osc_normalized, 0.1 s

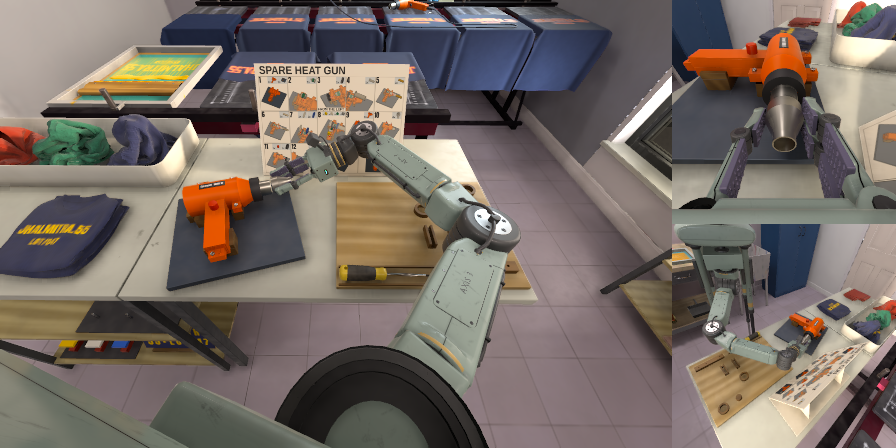R 675 342 72, -55 76 -35, 81 59 1, 41. Base. Head 20 50. Camera 228 26 531, 60 22 -77, 34 -94 0

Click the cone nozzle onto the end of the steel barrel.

[-0.004, 0.007, -0.006, 0.000, 0.000, 0.000, 0.44, 0.000, 0.000, 0.000, 0.000, 0.000]
